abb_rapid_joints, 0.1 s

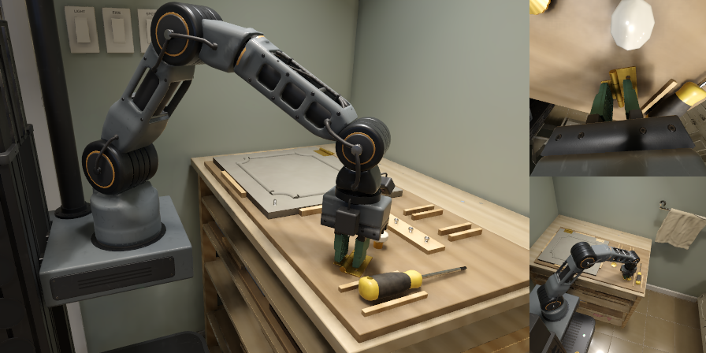R joints 47 30 92 0 59 -84, 392 -362 32, -1 1 -100, 60 -80 -1, 20. Torso joints 352. Base. Camera 50 -822 362, 36 87 -33, 93 -37 1
MoveAbsJ [47.5,30.4,91.7,0.1,58.8,-84.2], vmax, fine, tool0;
g_MoveTo 19.7;
Set_torso [351.9];
Set_base [0.0,0.0,0.0];

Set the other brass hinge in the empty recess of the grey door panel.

MoveAbsJ [47.5,30.7,91.8,0.1,58.3,-84.2], vmax, fine, tool0;
